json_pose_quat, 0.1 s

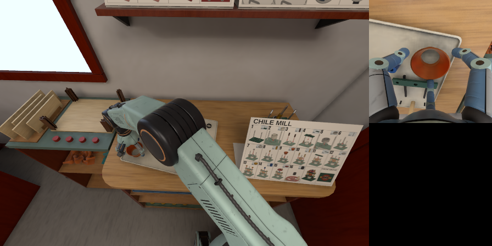R 398 488 49, 0 1 -100, 51 86 1, 96, tips 0 -56 147, 49 28 147, -48 28 147. Base. Camera 46 214 701, 63 3 -77, 5 -100 0
{"arm": {"position": [0.398, 0.488, 0.049], "rotation": [0.001, 0.266, 0.964, 0.003], "gripper": 0.096, "thumb": [0.000, -0.056, 0.147], "index": [0.049, 0.028, 0.147], "middle": [-0.048, 0.028, 0.147]}, "base": [0.000, 0.000, 0.000]}

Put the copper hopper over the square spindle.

{"arm": {"gripper": 0.081, "thumb": [0.000, -0.044, 0.147], "index": [0.039, 0.022, 0.147], "middle": [-0.038, 0.022, 0.147]}}
